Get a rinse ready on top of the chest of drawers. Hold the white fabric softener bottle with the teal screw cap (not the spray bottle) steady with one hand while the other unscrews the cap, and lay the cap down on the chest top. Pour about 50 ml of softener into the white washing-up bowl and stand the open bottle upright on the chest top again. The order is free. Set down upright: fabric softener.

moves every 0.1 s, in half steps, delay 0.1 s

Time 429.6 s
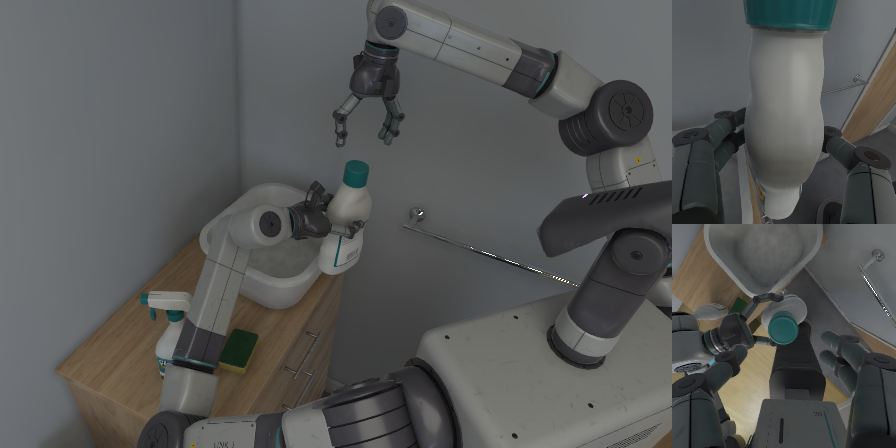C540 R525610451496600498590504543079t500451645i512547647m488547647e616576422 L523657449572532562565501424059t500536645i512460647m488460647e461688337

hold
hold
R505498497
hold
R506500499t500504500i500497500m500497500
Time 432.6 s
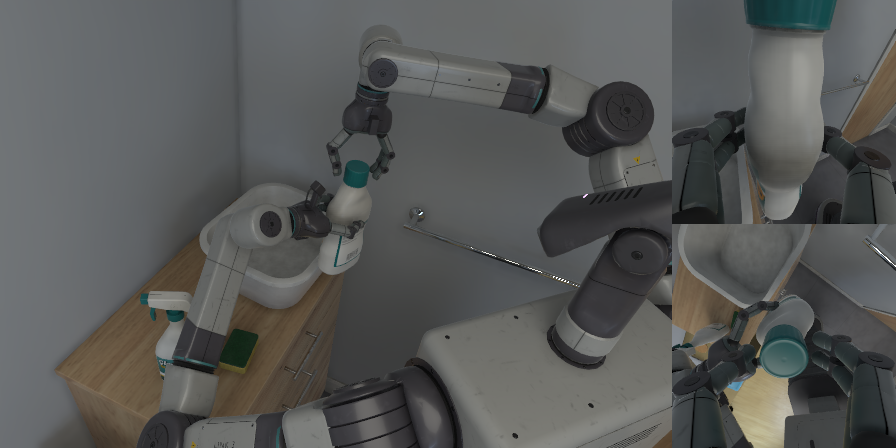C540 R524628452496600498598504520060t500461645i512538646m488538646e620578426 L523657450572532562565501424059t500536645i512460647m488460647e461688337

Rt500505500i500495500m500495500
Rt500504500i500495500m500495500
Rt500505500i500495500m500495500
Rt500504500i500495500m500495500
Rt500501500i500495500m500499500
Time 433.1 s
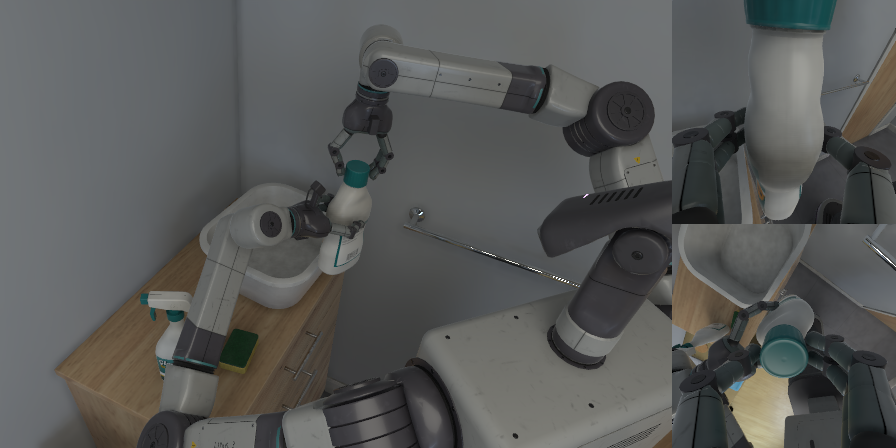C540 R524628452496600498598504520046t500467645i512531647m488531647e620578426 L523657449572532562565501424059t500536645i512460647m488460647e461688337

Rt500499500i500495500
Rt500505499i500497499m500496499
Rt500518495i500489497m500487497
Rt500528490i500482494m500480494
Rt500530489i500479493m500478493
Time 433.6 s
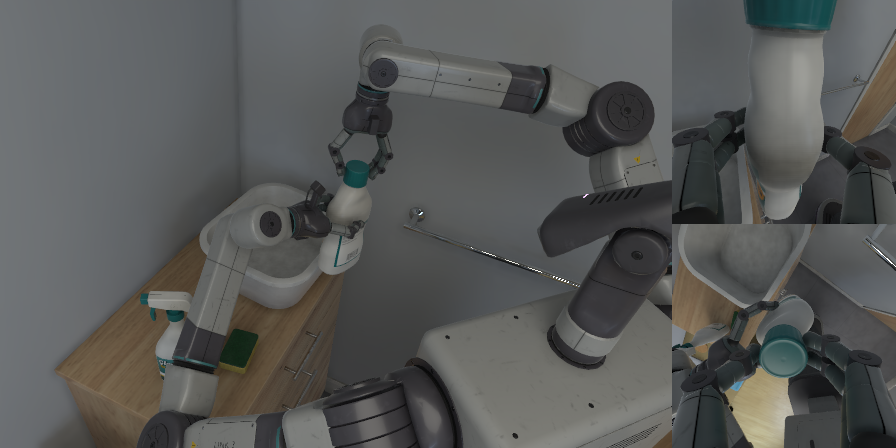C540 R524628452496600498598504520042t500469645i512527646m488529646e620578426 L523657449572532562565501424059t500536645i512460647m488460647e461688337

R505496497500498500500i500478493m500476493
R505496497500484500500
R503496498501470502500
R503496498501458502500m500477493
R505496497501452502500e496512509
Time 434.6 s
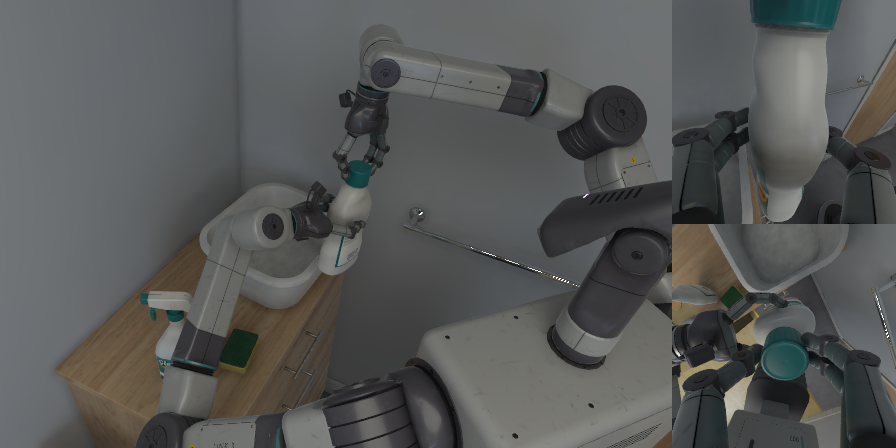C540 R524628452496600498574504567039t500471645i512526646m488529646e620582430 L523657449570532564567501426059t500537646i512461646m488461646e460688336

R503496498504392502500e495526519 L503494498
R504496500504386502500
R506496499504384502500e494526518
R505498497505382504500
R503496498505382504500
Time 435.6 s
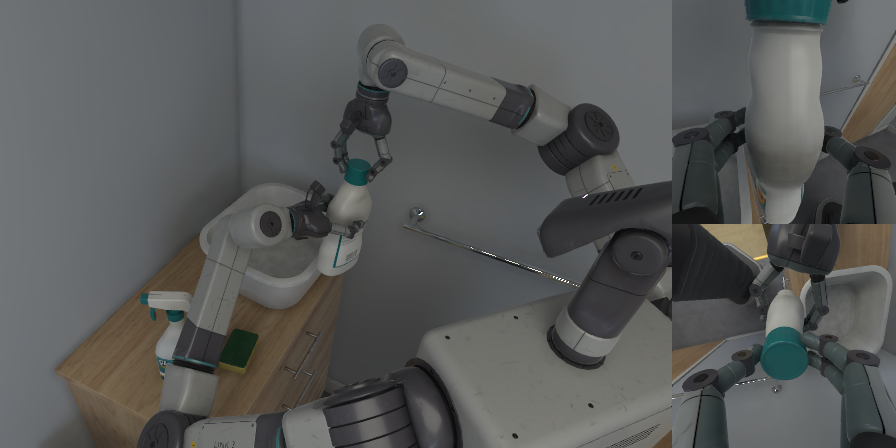C540 R524628452496600497411498545039t500471645i512525646m488529646e619595438 L523657450572532562565500424059t500536645i512459647m488460646e461688337

R506494499505382504500 Lt500470491i500524496
R504496500505384504500e490520506
R504496500507386503500e493498497
R502496499507386503500e492496495
R503494498505384504500e493502500
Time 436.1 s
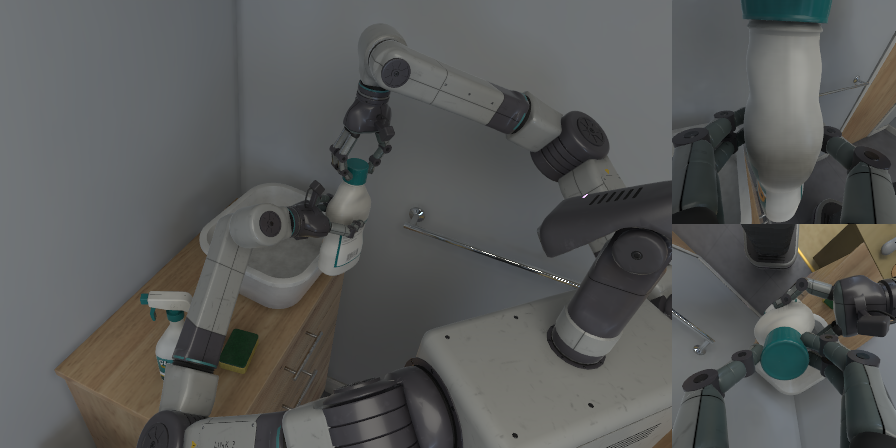C540 R525628452496600497416495446039t500471645i512525646m488529646e619599440 L522657450572532562565499424059t500535645i512459647m488459646e461688337

R503494498504384502500e493498497
R503496498505382504500e494500499
R502496499505382504500e492496495
R503496498505386504500e493498497
R503496498505386504500
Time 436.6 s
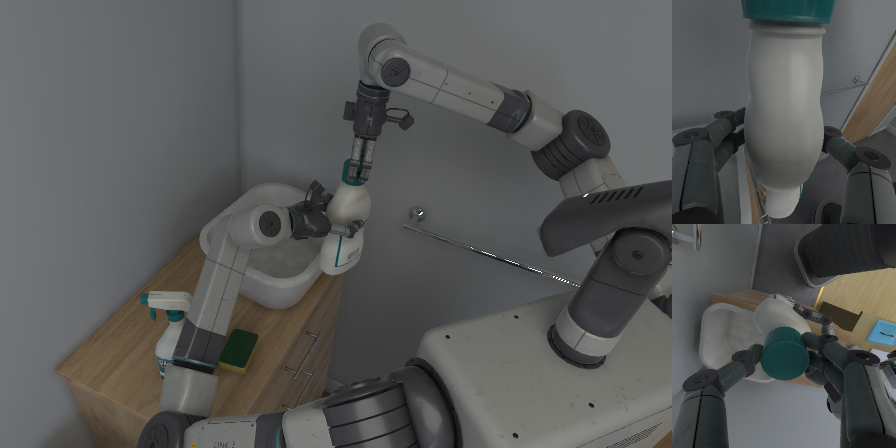C540 R525628452496600497503497400039t500471645i512525646m488529646e619598440 L522657449572531562565500424059t500536645i512459647m488460646e461688337

R502496496505384504500e493502500
R503498498505382504500e496498498
R502494496507390503500
R504498495503432501500
R504496495501472502500
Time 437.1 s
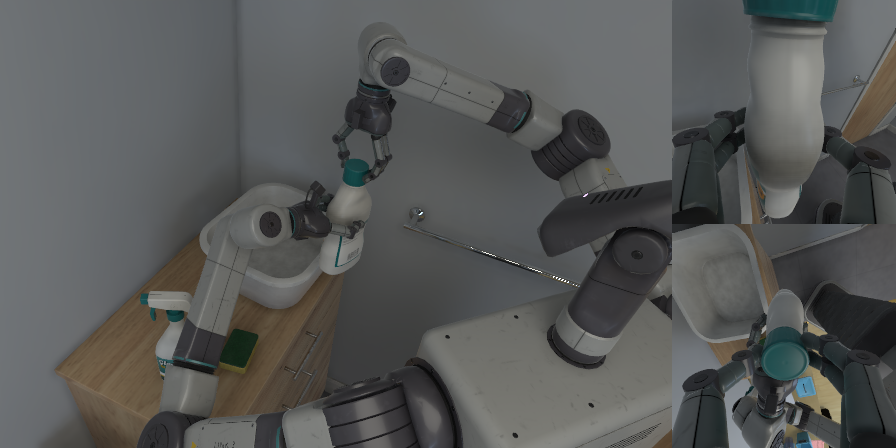C540 R525627452496600497581502442039t500471645i512525646m488529646e618599440 L523657449572531562565500424059t500536645i512459647m488460646e461688337

R505492497
R505490497500500500500
R506486499e493490493
R503486498
hold
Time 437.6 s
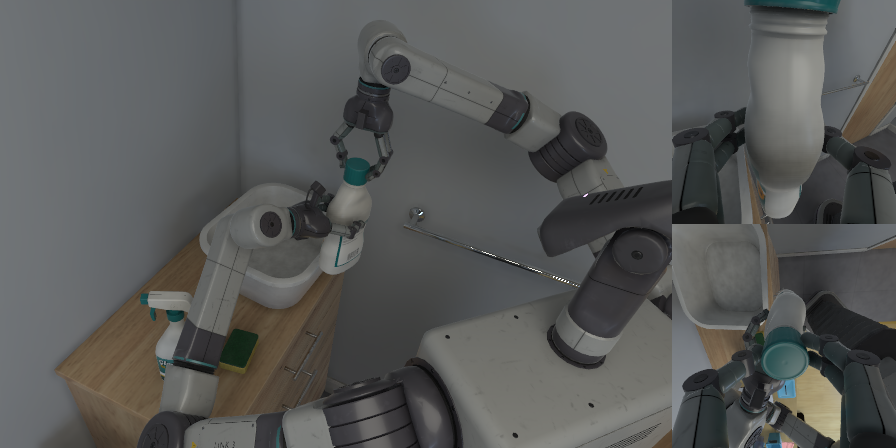C540 R525626452496600497592502460039t500471645i512525646m488529646e618599440 L523657449572531562565501424059t500536645i512460647m488460646e461688337

hold
R505496497
hold
R505492497
R506476499
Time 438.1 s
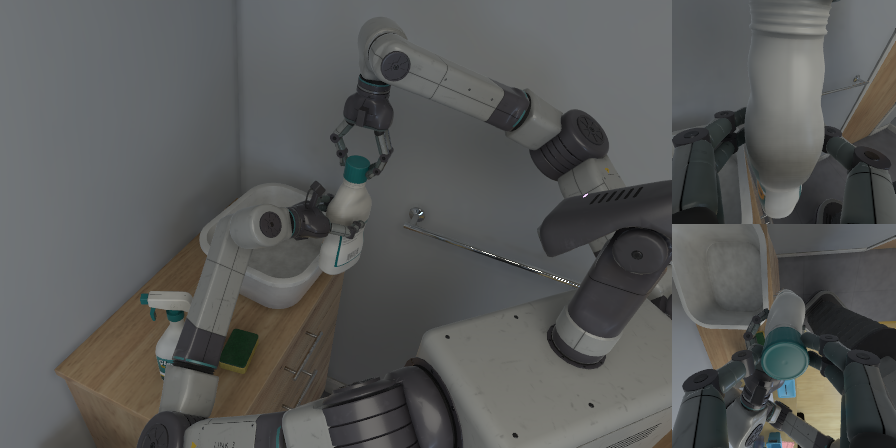C540 R525625452496600497592502460039t500471645i512525646m488529646e618598440 L523657449572531562565501424059t500536645i512460647m488460646e461688336

R506456499
R506436499501500502500
R507422503502500503500
R510412520503502508500e484466470
R514414541504504514500e494468475 L503492498
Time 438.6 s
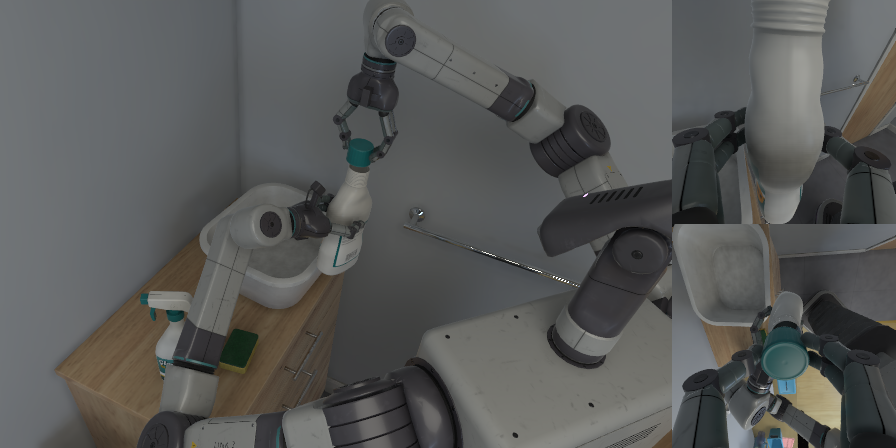C540 R525614452495600498592503460039t500471645i512525646m488529646e615594436 L523657449572531562565501424059t500536645i512460647m488460646e461688337

R515454570505506520500e512492500 L508490502498496497500
R512502591507508526500e530518526 L516484507495494492500
R510546595506508525500 L524476509493490485500
R508568589506508522500 L530468507492488484500
R502580576507506519500 L534460505490486480500
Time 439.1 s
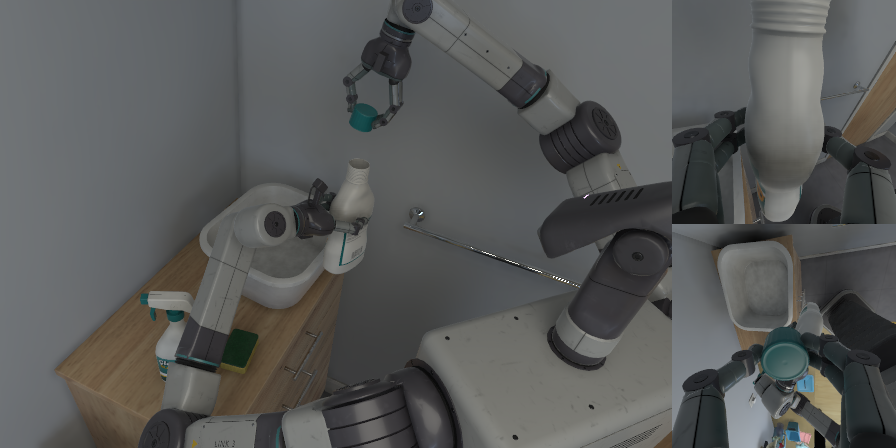C540 R526607471478598503587521456039t500471645i512525646m488529646e620594438 L525655451571530564568494427059t500536645i512459647m488460646e461688338

R501586566507506519500e540556539 L534458502491486477500
R500588557506504517500e534552533 L528468504489482474500
R500592557505504516500i500481494m500476492 L521480508487480471500
R500594557505504516500 L505504516485480469500
R499596555505506516500 L488528519485480469500
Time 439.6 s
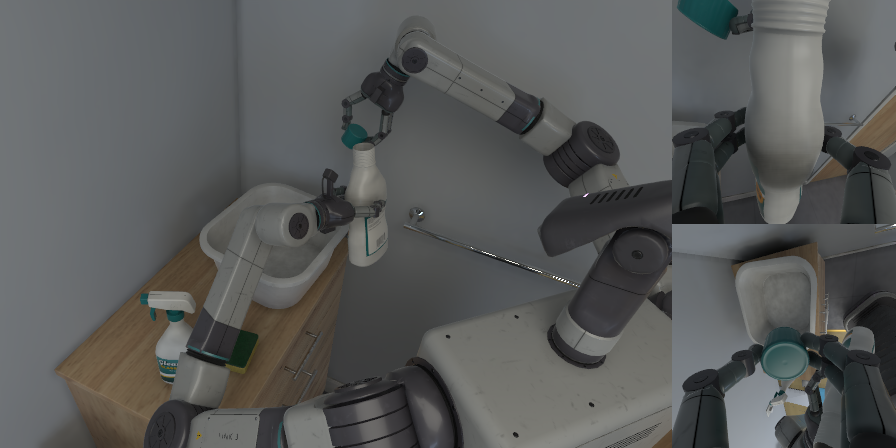C540 R525630489464593509581536453039t500471645i512525646m488529646e631608447 L532648453567522571574472439059t500536645i512459647m488459646e462689341

R498598553504506514500e518558517 L470554523485480469500
R497596549504504514500e516554514 L458570526487480471500
R498598550504504514500e512556511 L448586530486482473500e520522476
R497590549504504514500 L450582529489484474500e536536471
R498582546502504511500 L466572521488486470500e546542479
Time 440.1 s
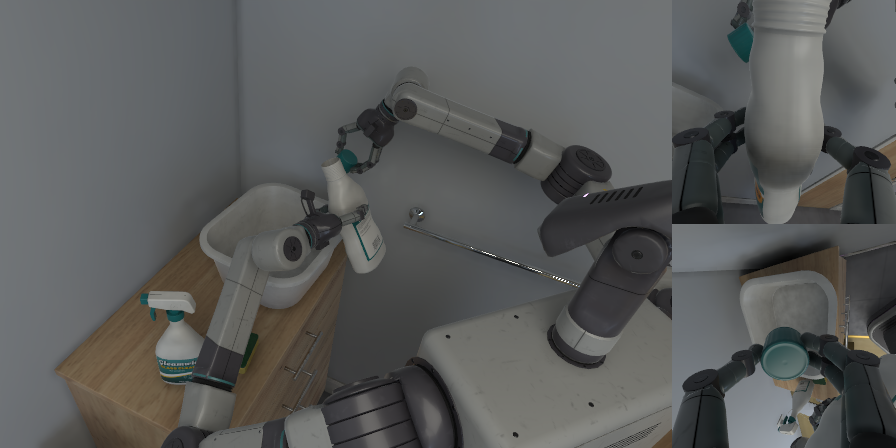C540 R524656504453587514574547452039t500471645i512525646m488529646e636623452 L523663461558516580573446457059t500535645i512459647m488459646e467696333

R499568543504502510500 L487552513486490466500e545538486
R501552535503502508500 L506524501487496463500t500472491i500525495m500529493e535528495
R504540528503502505500 L517512494487498461500
R502518515 L521504492488500462500
R502504503501500502500 L519504493490500464500
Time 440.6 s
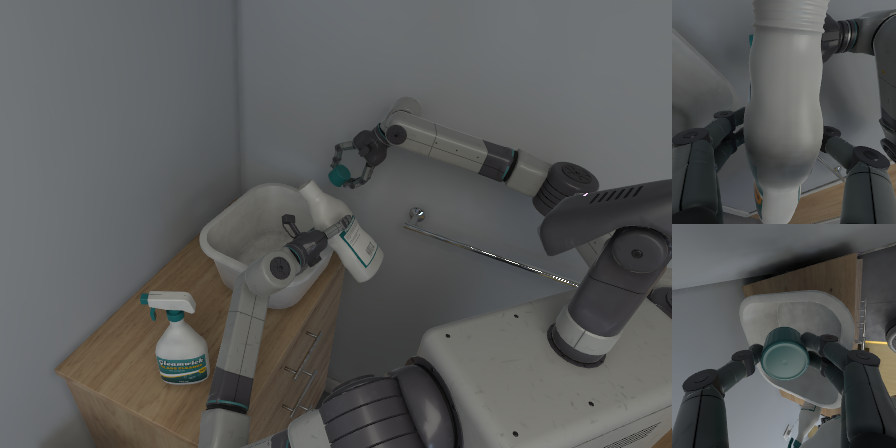C540 R523673515447583516569553451039t500471645i512525646m488529646e635633453 L519677464556509582557423470059t500535645i512459647m488458646e477705328

L513504494490500469500
L511504495492500472500
L508502495492500476500
L507502496494500478500
L505498497494500483500t500471490m500528495
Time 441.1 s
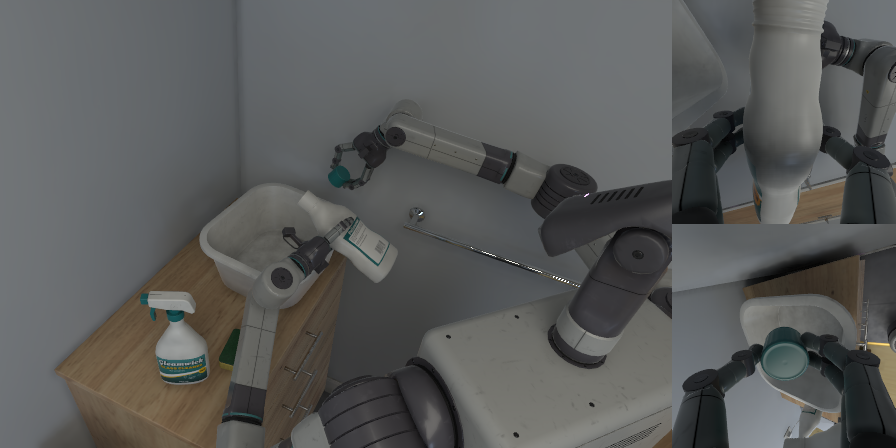C540 R523674516447583516569554451039t500471645i512525646m488529646e635633453 L522679463557501582536410476059t500534645i512458647m488458646e483709326

L505498497496500486500
hold
hold
L503492498
L503492498500500496500
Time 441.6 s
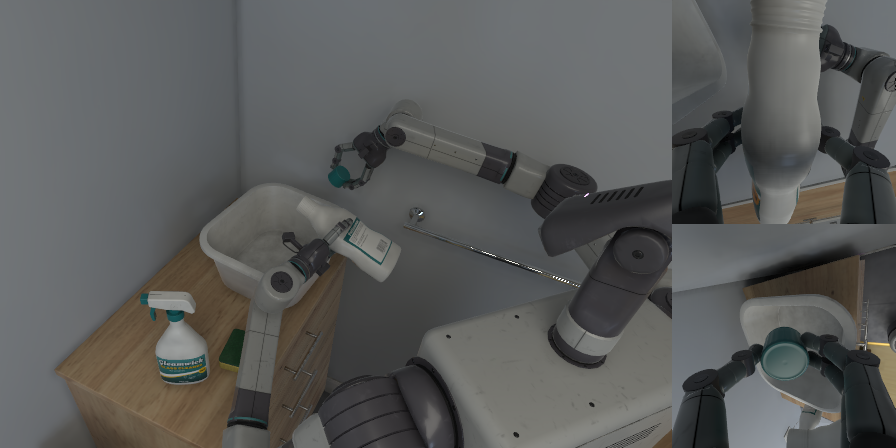C540 R523674516447583516569554451039t500471645i512525646m488529646e635633453 L523680463557499582528406479059t500533645i512457647m488457646e486710326

hold
hold
hold
hold
L502494496
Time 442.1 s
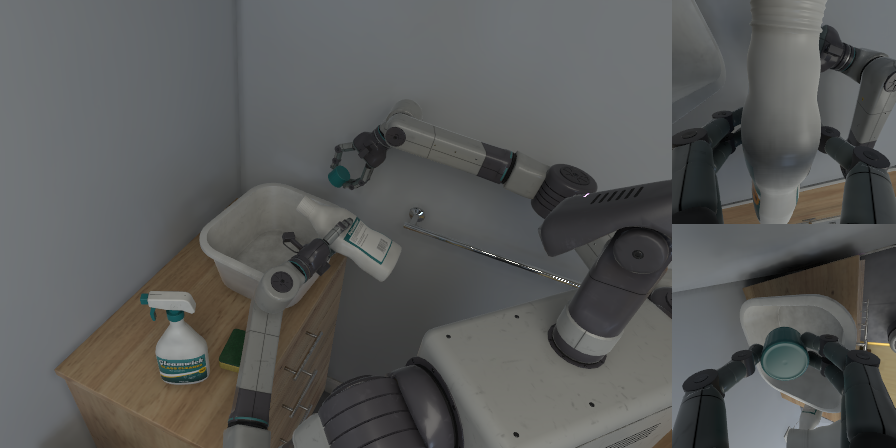C540 R523674516447583516569554451039t500471645i512525646m488529646e635633453 L523680463557498582527406479059t500533645i512457647m488457646e486710326

hold
hold
hold
hold
L501494497
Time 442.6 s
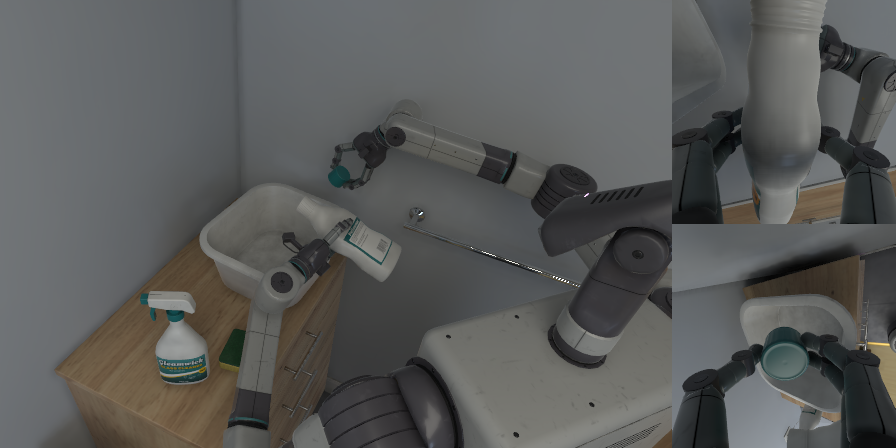C540 R523674516447583516569554451039t500471645i512525646m488529646e635633453 L523680463557498582527406479059t500533645i512457647m488457646e486710326

hold
hold
hold
hold
hold
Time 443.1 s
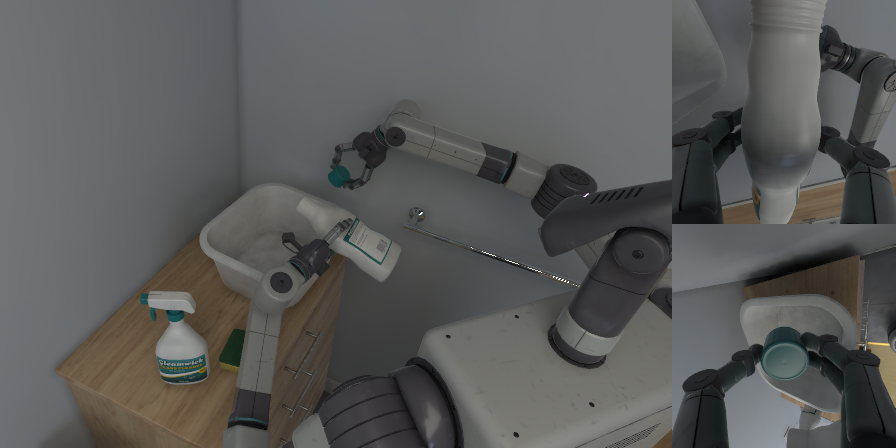C540 R523674516447583516569554451039t500471645i512525646m488529646e635633453 L523680463557498582527406479059t500533645i512457647m488457646e486710326

hold
hold
hold
hold
hold
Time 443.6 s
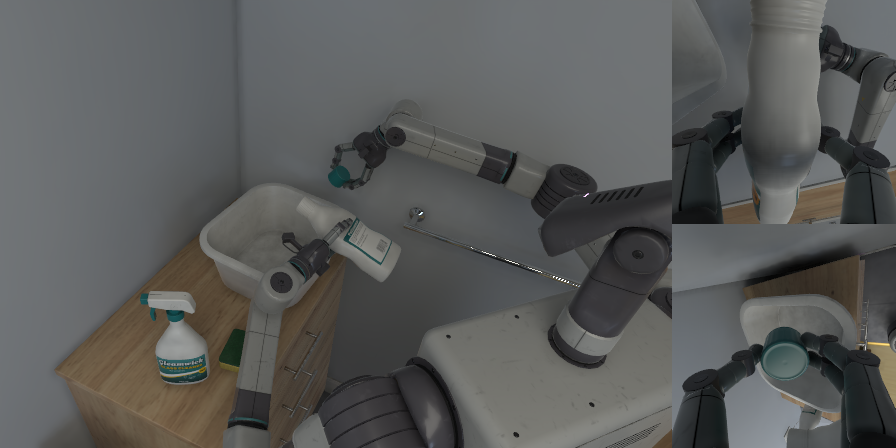C540 R523674516447583516569554451039t500471645i512525646m488529646e635633453 L523680463557498582527406479059t500533645i512457647m488457646e486710326

hold
hold
hold
hold
hold
